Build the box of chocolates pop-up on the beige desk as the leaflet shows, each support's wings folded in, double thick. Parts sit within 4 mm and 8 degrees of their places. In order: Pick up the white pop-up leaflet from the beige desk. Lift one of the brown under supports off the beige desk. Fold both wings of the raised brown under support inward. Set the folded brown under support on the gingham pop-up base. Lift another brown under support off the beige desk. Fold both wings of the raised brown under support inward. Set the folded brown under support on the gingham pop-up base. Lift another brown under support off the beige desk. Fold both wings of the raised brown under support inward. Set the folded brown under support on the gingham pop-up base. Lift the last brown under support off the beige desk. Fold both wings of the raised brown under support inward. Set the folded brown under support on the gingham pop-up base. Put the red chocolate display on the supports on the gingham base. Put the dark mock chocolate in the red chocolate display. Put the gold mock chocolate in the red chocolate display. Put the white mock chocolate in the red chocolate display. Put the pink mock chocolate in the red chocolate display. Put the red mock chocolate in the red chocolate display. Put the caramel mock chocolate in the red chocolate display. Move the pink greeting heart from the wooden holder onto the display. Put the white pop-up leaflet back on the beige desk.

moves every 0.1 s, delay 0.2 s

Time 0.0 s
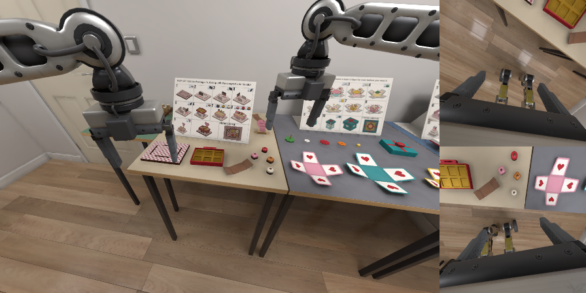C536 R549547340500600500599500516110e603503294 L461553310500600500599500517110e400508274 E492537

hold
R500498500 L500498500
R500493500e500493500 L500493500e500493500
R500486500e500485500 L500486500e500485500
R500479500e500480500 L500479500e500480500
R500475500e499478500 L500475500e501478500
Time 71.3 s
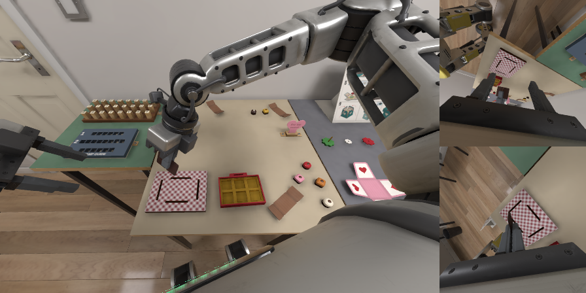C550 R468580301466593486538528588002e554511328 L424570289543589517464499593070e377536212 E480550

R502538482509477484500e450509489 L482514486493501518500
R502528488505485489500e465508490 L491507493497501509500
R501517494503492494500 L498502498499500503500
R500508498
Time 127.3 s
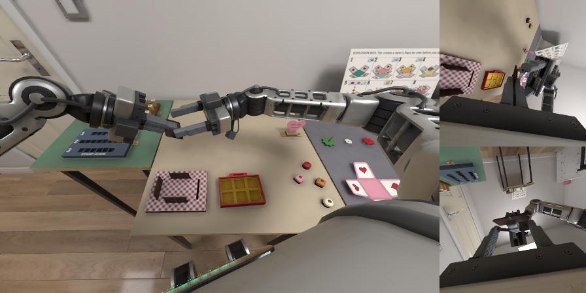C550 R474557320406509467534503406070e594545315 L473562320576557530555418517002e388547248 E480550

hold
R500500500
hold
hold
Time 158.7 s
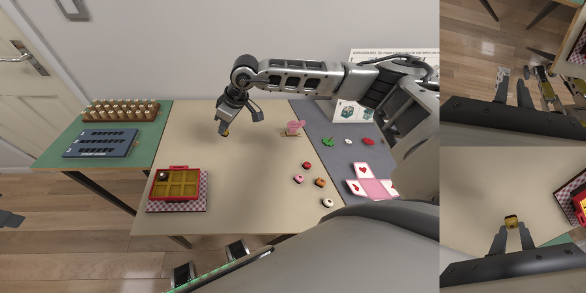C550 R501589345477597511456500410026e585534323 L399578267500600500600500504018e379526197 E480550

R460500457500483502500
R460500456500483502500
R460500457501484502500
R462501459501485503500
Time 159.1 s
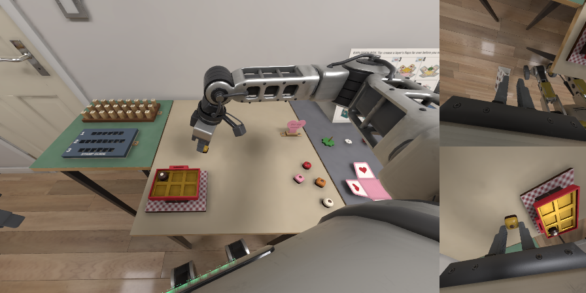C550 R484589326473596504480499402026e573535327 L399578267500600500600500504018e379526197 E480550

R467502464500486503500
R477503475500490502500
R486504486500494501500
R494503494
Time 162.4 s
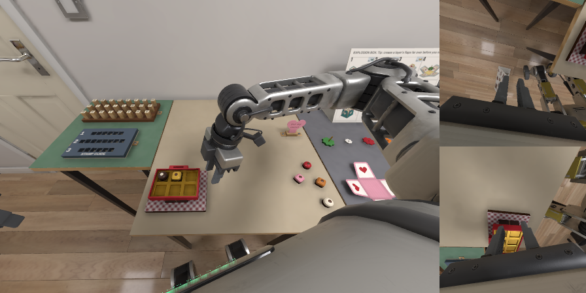C550 R503590301478596483550496413035e586535322 L399578267500600500600500504018e379526197 E480550

R559500491496477500503
R559500492496477501500
R559500492495477502500
R560500491495478502500
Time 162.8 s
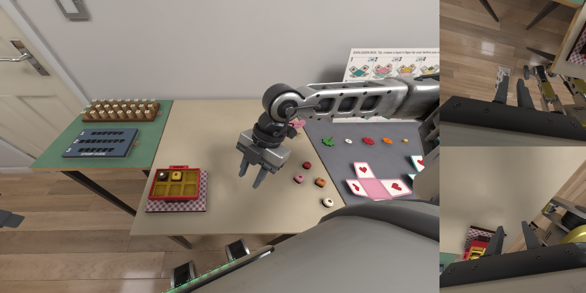C550 R525590299484595472573493432038e603533311 L399578267500600500600500504018e379526197 E480550

R560500491495478502500
R559500492494477503500
R559500492493478504500
R560500492493478504500
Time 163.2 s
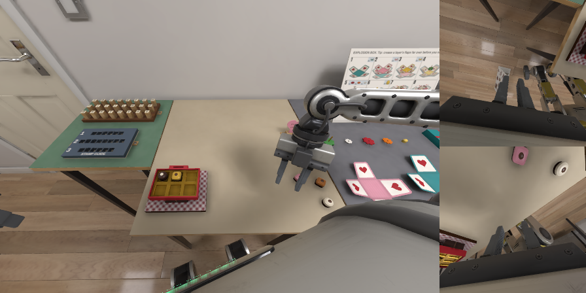C550 R550590296491592462591492460038e620528291 L399578267500600500600500504018e379526197 E480550

R559500492494479504503e512492462
R553504493494481504500
R544511494494484504500
R529520496496490502500
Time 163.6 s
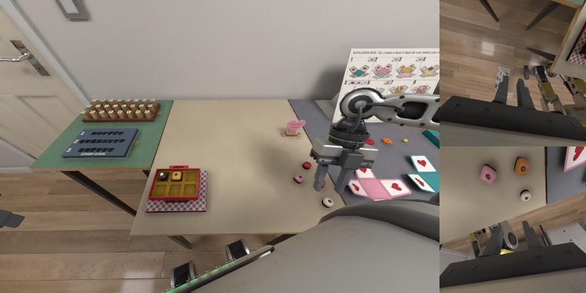C550 R575590293498588452600497491041e627524274 L399578267500600500600500504018e379526197 E480550

R515526499498495501500
R506524500
R502517500
R500508500
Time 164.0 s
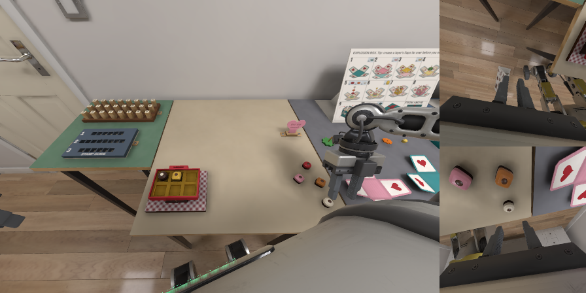C550 R586599292502585447600500504041e628523270 L399578267500600500600500504018e379526197 E480550

hold
hold
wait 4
R499504500
R498509500
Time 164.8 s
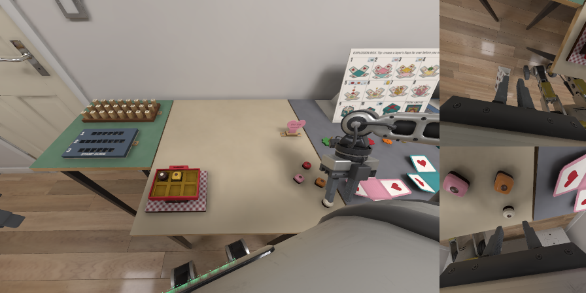C550 R586602292502585447600500504041e627523272 L399578267500600500600500504018e379526197 E480550

R498513500
R499515499
R499512500
R500508500
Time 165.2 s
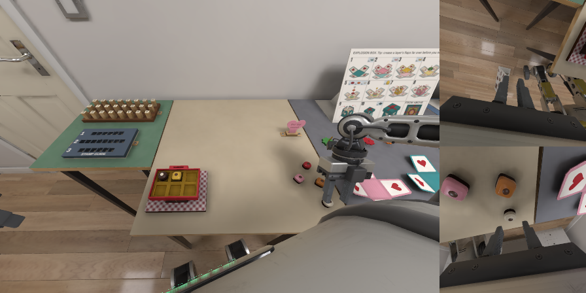C550 R586606292502585447600500504041e627524275 L399578267500600500600500504018e379526197 E480550

hold
R500501500500499500483
hold
hold
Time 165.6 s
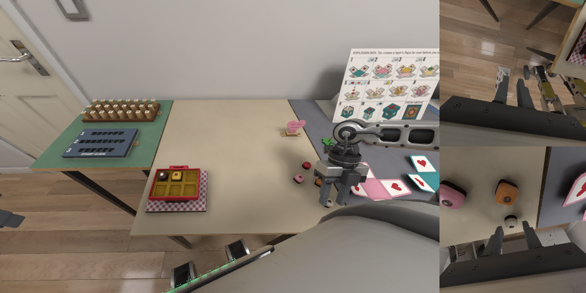C550 R585609291502585447600500504041e626524276 L399578267500600500600500504018e379526197 E480550

hold
R500499500
R500495500
R500489500
R500480500
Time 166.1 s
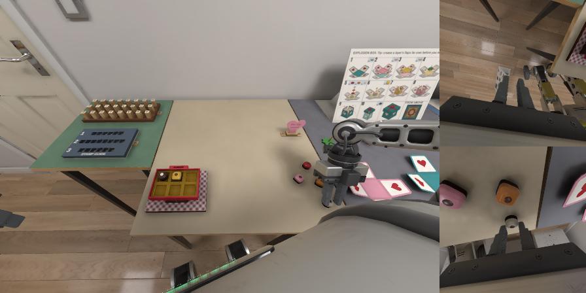C550 R585609291503585447600500505025e626524276 L399578267500600500600500504018e379526197 E480550

R500473500
R499469500
R498469500e503500487
R489473501
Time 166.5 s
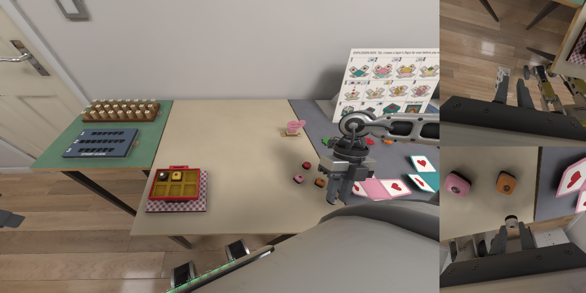C550 R585601292502585447600500505025e627523272 L399578267500600500600500504018e379526197 E480550

R477480503
R463489506
R451495508
R445499509
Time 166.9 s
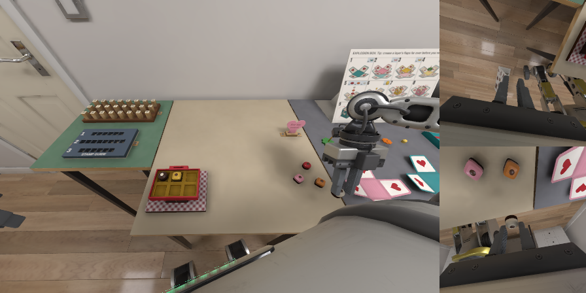C550 R578589292503585447600500505025e626525275 L399578267500600500600500504018e379526198 E480550

R443500509
R442500509
R442500509
R442501509
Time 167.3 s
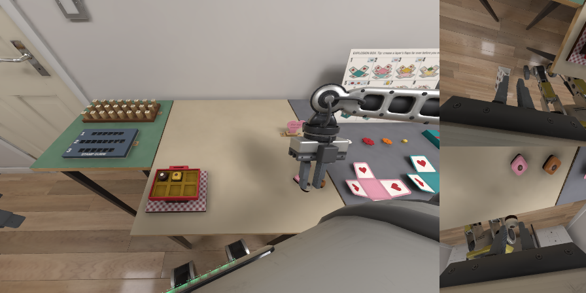C550 R558588295503585447600500505025e619529292 L399578267500600500600500504018e379526197 E480550

R442501509e456507544
R442500509
R442500509
R442500509
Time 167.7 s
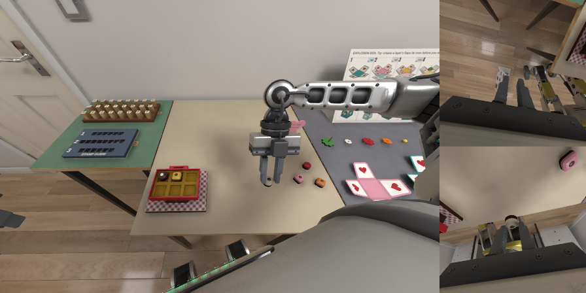C550 R532588298503585447600500505025e601534313 L399578267500600500600500504018e379526197 E480550

R443500509
R443500509
R443501510
R447502509e448499509
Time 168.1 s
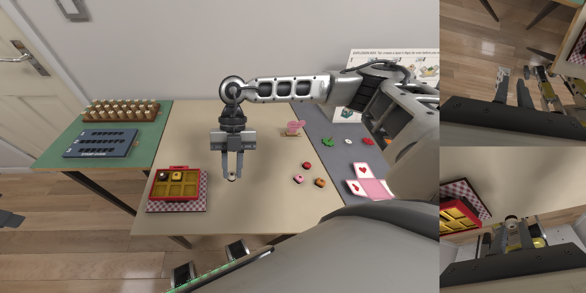C550 R507588301503584447600499505025e577537325 L399578267500600500600500504018e379526197 E480550

R453504508e456500504
R467505506
R482505504
R493503503
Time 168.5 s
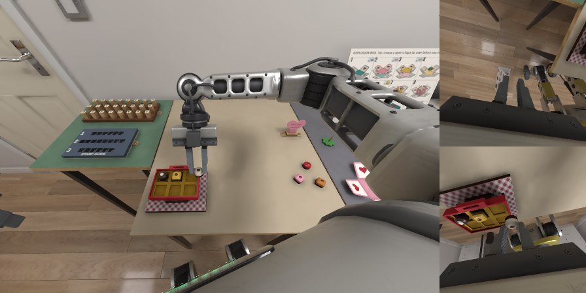C550 R484589304503584447600500505025e555537329 L399578267500600500600500504018e379526198 E480550

hold
hold
hold
hold
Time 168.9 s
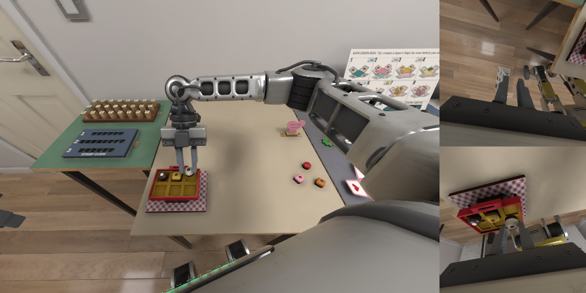C550 R479590305503585447600500505025e550538328 L399578267500600500600500504018e379526197 E480550

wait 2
R500504500
R500508499501501500500
R500512499
R500513500500500500500
R500511500
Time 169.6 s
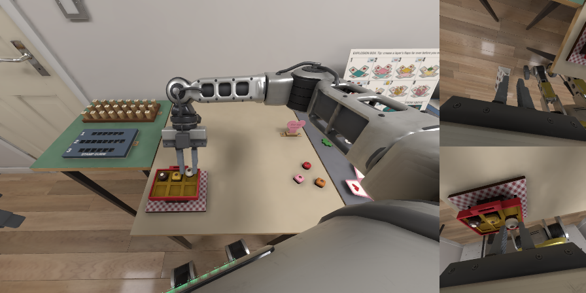C550 R479592305502585447600500504025e550539328 L399578267500600500600500504018e379526197 E480550

R500507500
R500504500
R500501500500500500507
hold
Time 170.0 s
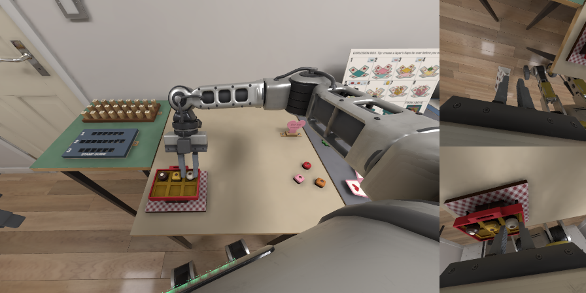C550 R479596305502585447600500504025e550542328 L399578267500600500600500504018e379526197 E480550

hold
hold
R500499500
R500494500
R501487500
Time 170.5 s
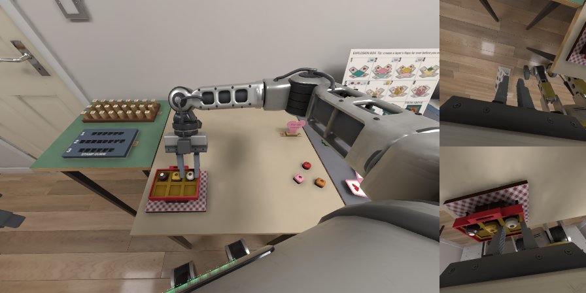C550 R479596305502585447600500504032e550542328 L399578267500600500600500504018e379526197 E480550

R503478500
R508473501501499500500
R521476501502496501500
R536484502503493501503
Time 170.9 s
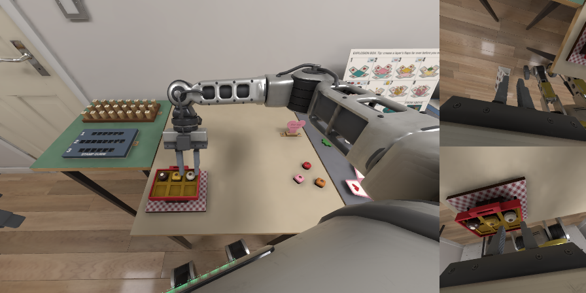C550 R480591305502585447600500504032e551539328 L399578267500600500600500504018e379526197 E480550

R549493503504491502500
R557498504505490502500e549491493
R560500503505489502500
R560501503504488502500
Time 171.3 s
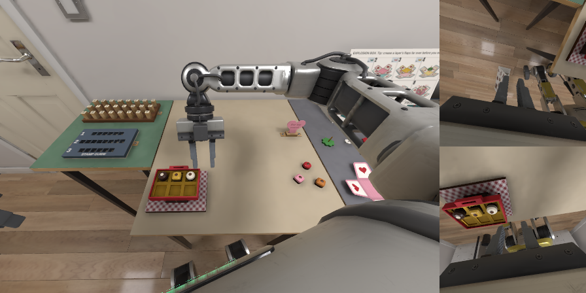C550 R494584306505587452599502513035e564535329 L399578267500600500600500504018e379526197 E480550

R561501503504488501500
R561501503504488501500
R561501503504488501503
R561501504504488500500e547490465
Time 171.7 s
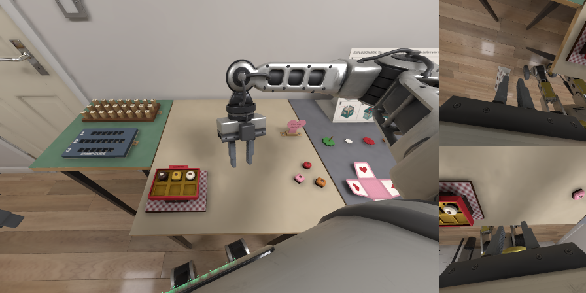C550 R523583308510591460595504532035e592531319 L399577267500600500600500504018e379526197 E480550

R561500504504489500500
R560501504504489500500
R558503503504488500500
R553506503504489499500
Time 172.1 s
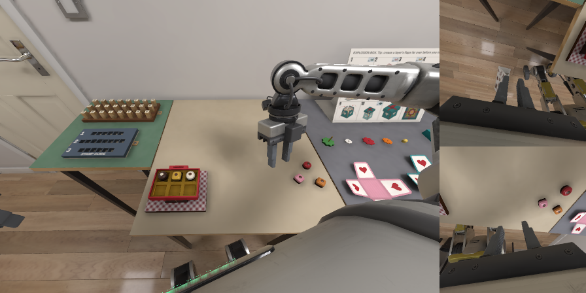C550 R546584310513594467589503546038e608529307 L399578267500600500600500504018e379526197 E480550

R539514502503492499500
R525524502501495499500
R512532501
R504534500500499500500
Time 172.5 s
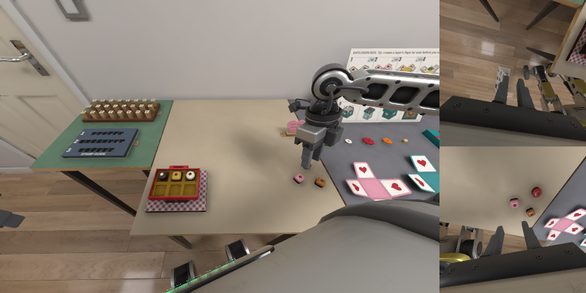C550 R568587312518595475581501559038e621527290 L399578267500600500600500504018e379526198 E480550

R500527500
R499518500501500500500
R500509500
hold
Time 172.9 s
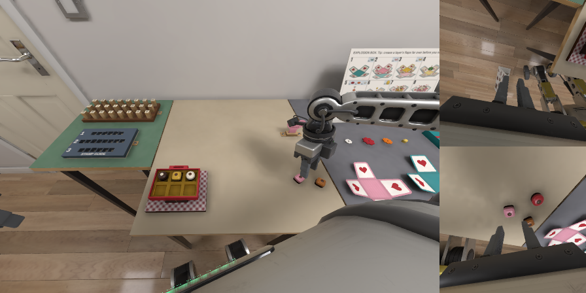C550 R571601312519595475579500561038e620529290 L399578267500600500600500504018e379526197 E480550

hold
hold
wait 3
R498504500500502500500
R497509499500504500500
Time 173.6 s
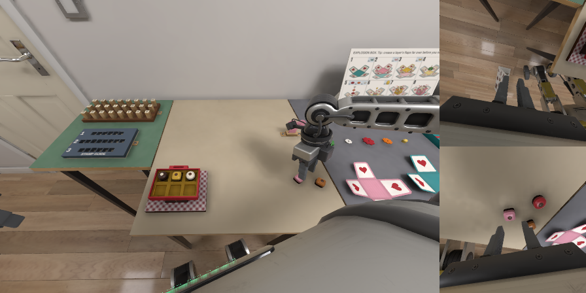C550 R571602312519595476580500561038e620529290 L399578267500600500600500504018e379526197 E480550

R498513499
R499514500500502500500
R500512500
R500508500
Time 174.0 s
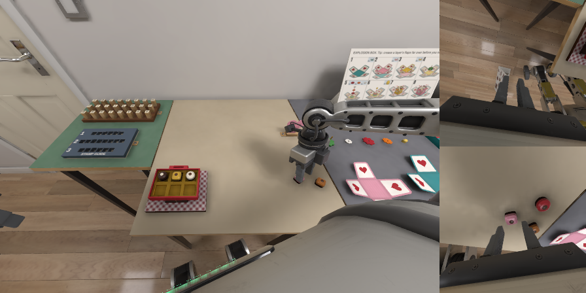C550 R571606312518595475582500558038e620530291 L399578267500600500600500504018e379526197 E480550

hold
R500501500500500500485
hold
hold
